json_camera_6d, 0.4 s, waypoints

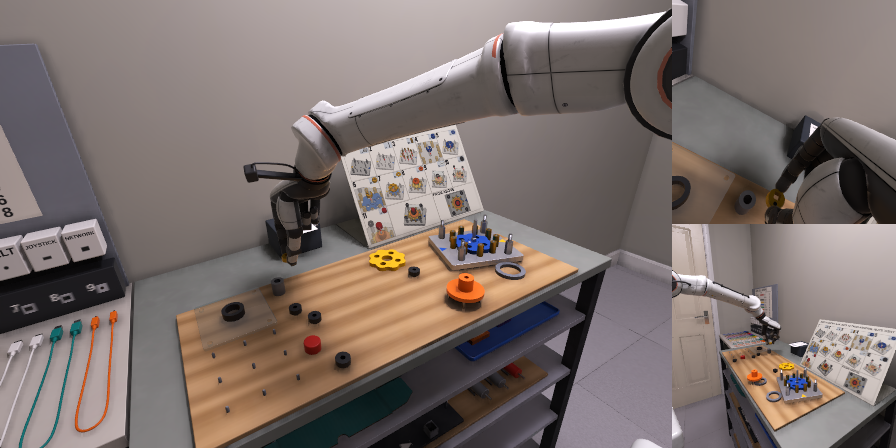R -100 58 741, -4 93 37, -40 -36 85, 9, tips 21 43 176, 23 85 178, 9 62 98, -14 57 88, -30 57 79. Base. Camera 1257, -8 -91 -42
{"arm": {"position": [-0.100, 0.058, 0.741], "rotation": [-0.917, 0.117, -0.381, -0.397, -0.357, 0.846], "gripper": 0.009, "thumb": [0.021, 0.043, 0.176], "index": [0.023, 0.085, 0.178], "middle": [0.009, 0.062, 0.098], "ring": [-0.014, 0.057, 0.088], "little": [-0.030, 0.057, 0.079]}, "base": [0.000, 0.000, 0.000]}

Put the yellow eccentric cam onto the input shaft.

{"arm": {"position": [-0.016, 0.022, 0.748], "rotation": [-0.769, 0.205, -0.605, -0.639, -0.272, 0.720], "gripper": 0.000, "thumb": [0.022, 0.052, 0.174], "index": [0.024, 0.077, 0.176], "middle": [0.009, 0.062, 0.093], "ring": [-0.014, 0.058, 0.082], "little": [-0.030, 0.058, 0.074]}, "base": [0.000, 0.000, 0.000]}
